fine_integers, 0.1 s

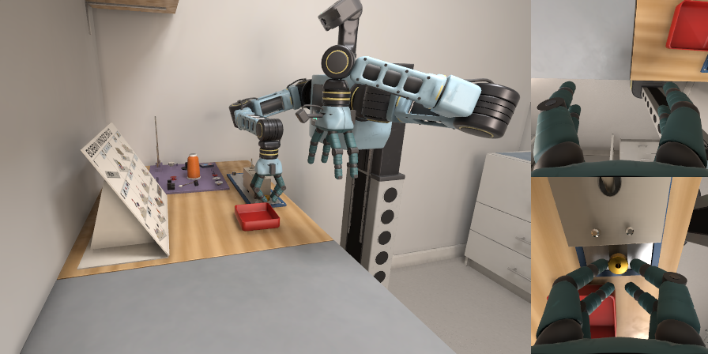R 329 52 34, 0 0 -100, -100 5 0, 28, tips 19 -22 131, 19 22 131, -19 15 129, -19 -15 129. L 285 361 219, 0 0 -100, 0 -100 0, 112, tips 19 66 131, 19 -66 131, -19 -66 131, -19 66 131. Base. Camera 658 1001 406, -30 -91 -29, -95 31 2
32921,5237,3432,21640,-22747,35,2787,1894,-2249,13058,1857,2158,13078,-1857,1540,12936,-1857,-1524,12930,28521,36121,21892,31408,14,-34,11170,1857,6611,13104,1857,-6611,13102,-1857,-6611,13103,-1857,6612,13102,0,0,0

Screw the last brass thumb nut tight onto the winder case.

31867,4909,3495,27590,-15076,3,2819,1902,-2221,13051,1857,2245,13078,-1857,2151,13037,-1857,-2133,13030,28531,36081,21907,31420,12,-18,11170,1857,6611,13104,1857,-6611,13103,-1857,-6611,13103,-1857,6615,13100,1,-1,-1
